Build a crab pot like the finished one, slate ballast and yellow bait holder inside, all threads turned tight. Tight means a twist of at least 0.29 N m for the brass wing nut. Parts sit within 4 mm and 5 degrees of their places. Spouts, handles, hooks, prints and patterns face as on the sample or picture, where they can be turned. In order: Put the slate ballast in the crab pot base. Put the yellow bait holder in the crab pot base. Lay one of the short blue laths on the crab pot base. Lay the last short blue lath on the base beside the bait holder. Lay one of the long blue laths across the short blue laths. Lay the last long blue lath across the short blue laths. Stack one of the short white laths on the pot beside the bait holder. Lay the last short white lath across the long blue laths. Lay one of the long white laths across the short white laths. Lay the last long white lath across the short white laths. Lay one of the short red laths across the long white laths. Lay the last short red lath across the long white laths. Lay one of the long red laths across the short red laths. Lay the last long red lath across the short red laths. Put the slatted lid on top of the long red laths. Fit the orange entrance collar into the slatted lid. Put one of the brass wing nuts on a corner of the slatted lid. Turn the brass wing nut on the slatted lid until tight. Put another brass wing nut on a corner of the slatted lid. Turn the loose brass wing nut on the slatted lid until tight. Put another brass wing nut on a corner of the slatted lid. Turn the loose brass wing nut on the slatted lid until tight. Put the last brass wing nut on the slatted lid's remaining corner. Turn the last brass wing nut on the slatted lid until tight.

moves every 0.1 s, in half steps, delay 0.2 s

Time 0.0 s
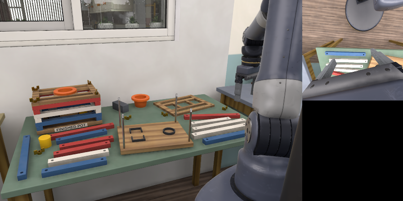C520 R590573470500600500423500436110e577475397

hold
B503501497
B512504490
B525508481
B537512473
B547515465
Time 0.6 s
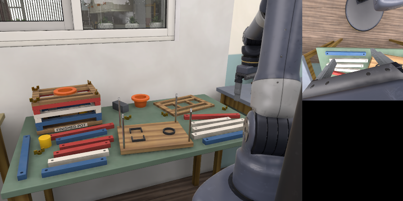C520 R590572471500600500422499438110e576475398

B554517459
B558518456
B561519454
B559519454
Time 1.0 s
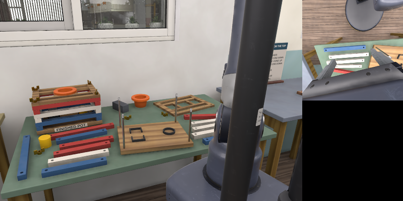C520 R583573481500600500416500445110e562475410

B555517457
B550516461
B541513469
B531510476
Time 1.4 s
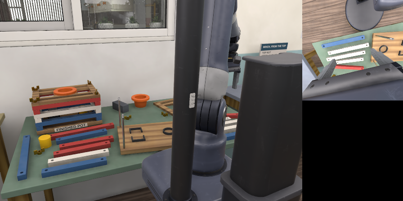C520 R576572495500600500410500457110e545475428

B519506485
hold
hold
hold
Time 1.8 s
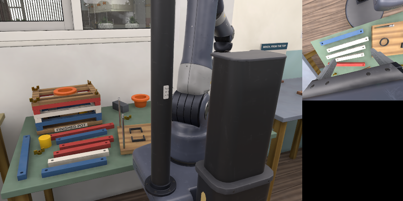C520 R573573504500600499407500464110e537475439

hold
hold
hold
hold
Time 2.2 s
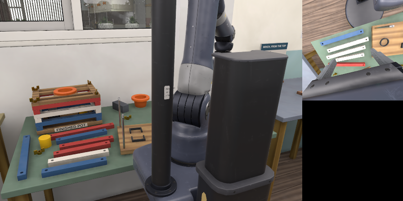C520 R573573503500600500407500464110e537475439

R485504510500498500500
R466510521500496500495
R442520537500494500500
R420526553500492500493
R403530564502492501500
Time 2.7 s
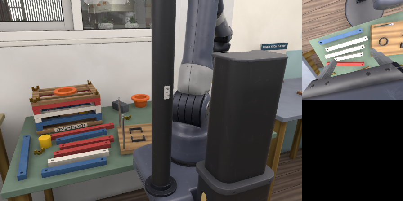C520 R570574506500600500407500463107e537475440

R395532569502490501496
R392536572502488501500
R392536572502490501496
R394534571501490503500
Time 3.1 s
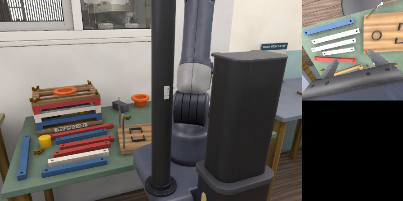C520 R550580518500600500410500457096e535477449

R393534570501490503495
R392536572502488501500
R392534572502488501496
R393534570502490501500
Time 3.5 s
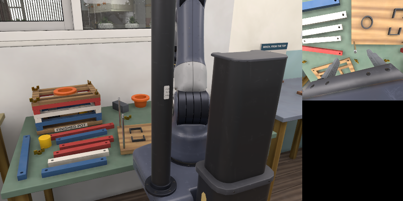C520 R527588533500600500413500450087e529482464

R392534572504490502495
R394534571504490502500
R394536571501488503496
R394536571501488503500
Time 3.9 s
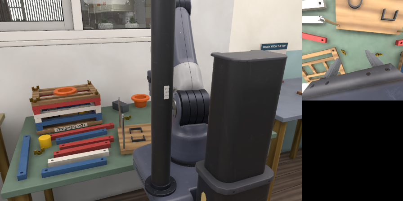C520 R503595548500600501418500443078e519491478

R394534571502490501496
R394534571502490501500
R397534570502490501496
R403532566504490502500
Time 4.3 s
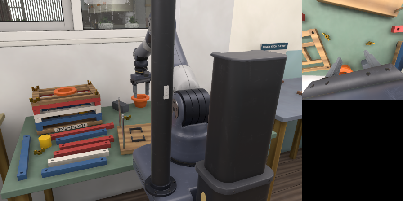C520 R483602561499600501422500437070e506506492

R412528559504490502500
R435520545502492501500
R460512529
R482504513
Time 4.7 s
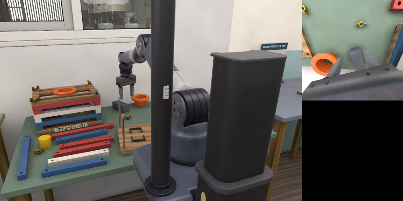C520 R458610576499600502428501431066e494529502

hold
hold
hold
hold
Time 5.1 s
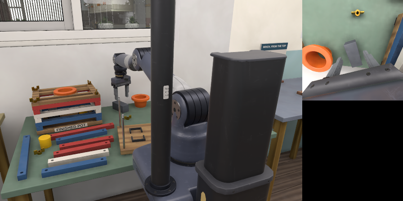C520 R452612580499600502429501429066e491540505

hold
R505496498
hold
hold
hold
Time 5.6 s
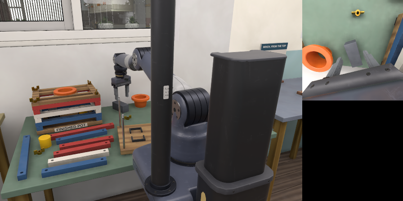C520 R452611580499600502429501429066e491540505

R501512498500498500500
R501528498
R501546498
R502556501
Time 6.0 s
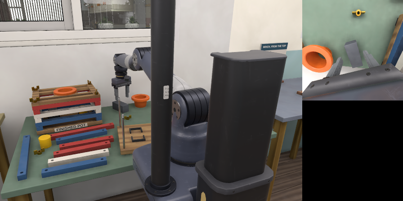C520 R452613580499600502430501429066e491540505

R502558501
R502550501
R501538498
R501526498
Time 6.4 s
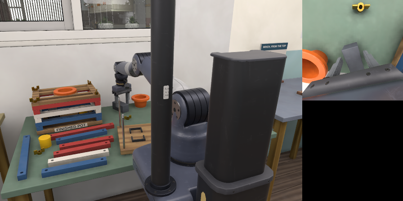C520 R452625581499600502430501429066e490546506

R501514498
hold
hold
R501498498500498500460
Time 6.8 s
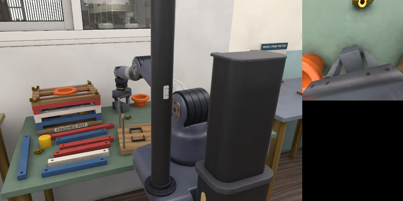C520 R452630581499600502430501429066e490550507

R501498498500498500460
R501498498500500500460
R503498499499500502460
R503498499499500502460
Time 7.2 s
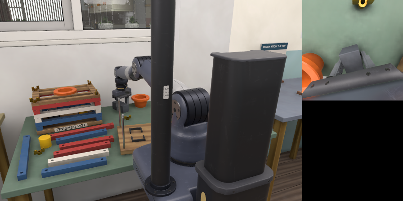C520 R452630581499600502430501428049e490550507

R503498499500500500490
R501498498500500500490
R501498498500500500490
hold
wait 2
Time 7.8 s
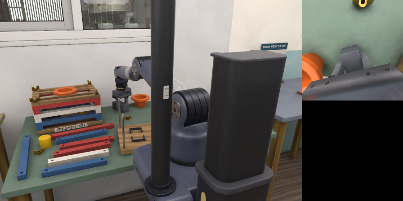C520 R452630581499600502430501428046e490550507

hold
R503480499
R503458499
R500420500
R500388496
R507374479502502501500
R515384456502506501500
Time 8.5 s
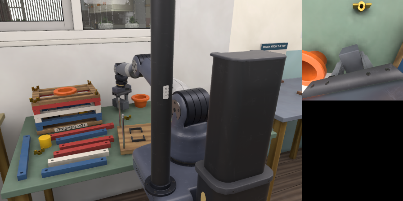C520 R452623581499600501430500428046e490546506

R522422428502510501500
R527462410500512500500
R533484395500514500500
R537492384499516502500
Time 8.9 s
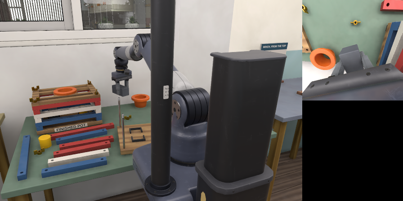C520 R455601572499600502427501431046e494522498

R539498371499516502500
R540498369500516500500
R539498371500518500500
R540500369499520502500
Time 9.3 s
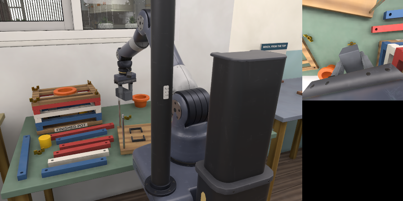C520 R463600547499600502420500440046e499500482

R537500370499522502500
R537500370498524499500
R535504371498526499500
R534512373500530500500
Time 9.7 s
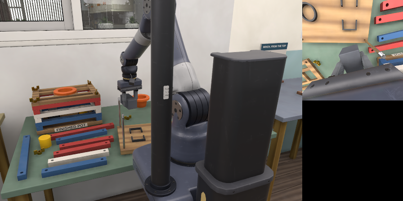C520 R472601520499600502412500453046e506486466

R531528383499530502500
R524556408499524502500
R514568444500514500500
R507558474500506500500
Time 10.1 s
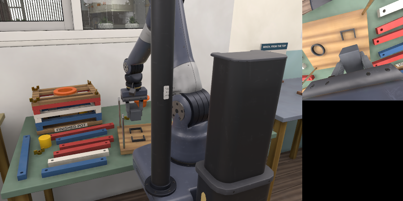C520 R478604496500600502405500470046e511480452

R504534493
R503512499
R502498501
hold
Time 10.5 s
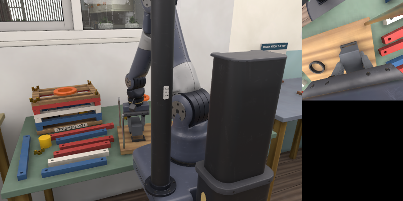C520 R481618485500600502402500479046e504483458

hold
hold
hold
R500496500
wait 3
R504498502
R505502503501500498500
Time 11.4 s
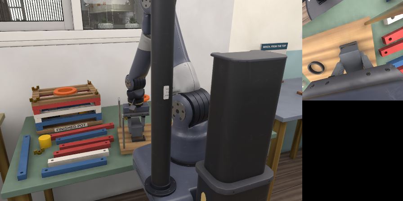C520 R481619486499600502402500479046e504484458

R508504502502500496500
R506504501
R504504502
R502506501
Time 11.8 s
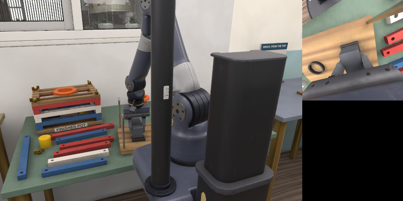C520 R482620486501600502402502479046e503484459

R503508499
R503508499
R501510498500502500514
R501506498
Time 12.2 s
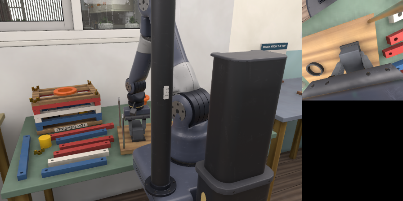C520 R482622486501600502402502479046e502486461

R501500498500500500500
hold
hold
hold
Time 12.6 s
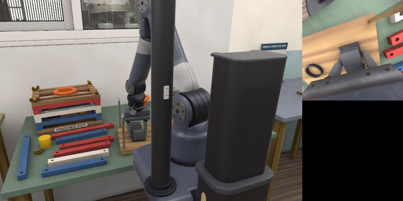C520 R482624486501600502402502479060e501487462

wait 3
R502480501
R500458500
R494428499
R480410499500504500500
R443420497499510502500
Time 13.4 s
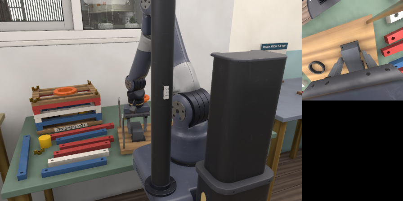C520 R482620486501600502402502479060e503484459

R404446492499516502500
R380478491500520500500
R371504490499520502503
R367516490497520501500
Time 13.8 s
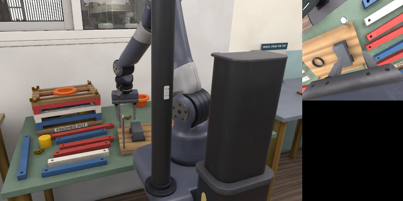C520 R470604485501600502401501486060e508479448

R367518490497522501500
R367516490499522502500
R370516492500520504500
R371516490498520504500
